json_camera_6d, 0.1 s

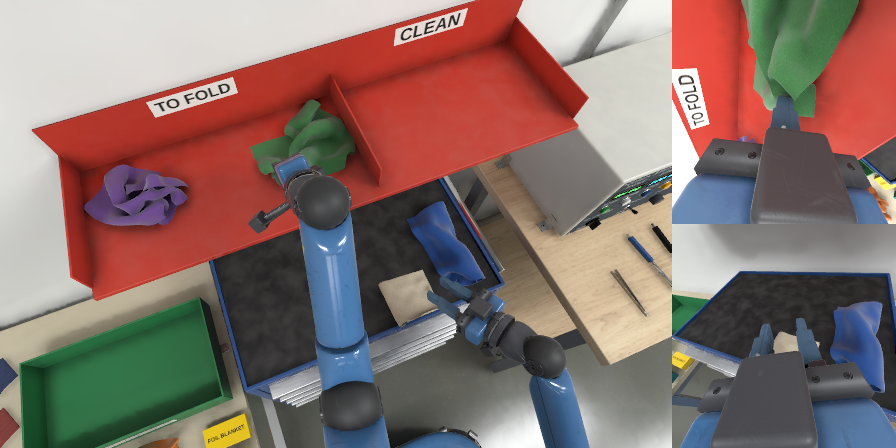R 219 141 855, -68 -44 58, 69 -66 31, 34. L -95 -90 756, -35 -27 90, 35 85 39, 0. Base. Camera 991, -2 -44 -90
{"right": {"position": [0.219, 0.141, 0.855], "rotation": [-0.244, -0.609, -0.754, 0.687, -0.658, 0.309], "gripper": 0.034}, "left": {"position": [-0.095, -0.090, 0.756], "rotation": [0.871, -0.448, 0.200, 0.349, 0.852, 0.391], "gripper": 0.000}, "base": [0.000, 0.000, 0.000]}

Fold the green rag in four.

{"right": {"position": [0.219, 0.141, 0.855], "rotation": [-0.244, -0.609, -0.755, 0.687, -0.658, 0.309], "gripper": 0.034}, "left": {"position": [-0.095, -0.089, 0.758], "rotation": [0.871, -0.448, 0.200, 0.349, 0.852, 0.391], "gripper": 0.002}, "base": [0.000, 0.000, 0.000]}
